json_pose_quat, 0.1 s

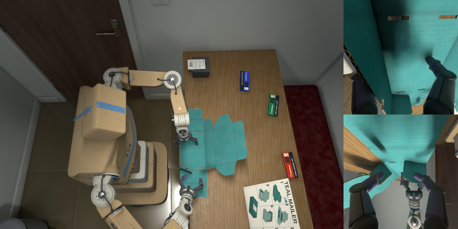R 416 -164 63, 23 74 -63, -97 22 -10, 68, tips 0 -47 146, 0 38 147. L 390 49 8, 10 -14 -98, 99 1 10, 107, tips 0 65 145, 0 -58 147. Base. Camera 337 -390 1501, -2 39 -92, 100 -1 -3
{"right": {"position": [0.416, -0.164, 0.063], "rotation": [0.360, -0.579, 0.694, 0.231], "gripper": 0.068, "thumb": [0.000, -0.047, 0.146], "index": [0.000, 0.038, 0.147]}, "left": {"position": [0.390, 0.049, 0.008], "rotation": [0.086, 0.702, 0.707, -0.013], "gripper": 0.107, "thumb": [0.000, 0.065, 0.145], "index": [0.000, -0.058, 0.147]}, "base": [0.000, 0.000, 0.000]}

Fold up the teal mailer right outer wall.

{"right": {"position": [0.398, -0.190, 0.068], "rotation": [0.419, -0.509, 0.734, 0.166], "gripper": 0.088, "thumb": [0.000, -0.053, 0.147], "index": [0.000, 0.050, 0.147]}, "left": {"position": [0.387, 0.049, 0.000], "rotation": [0.068, 0.704, 0.706, -0.031], "gripper": 0.092, "thumb": [0.000, 0.059, 0.147]}}
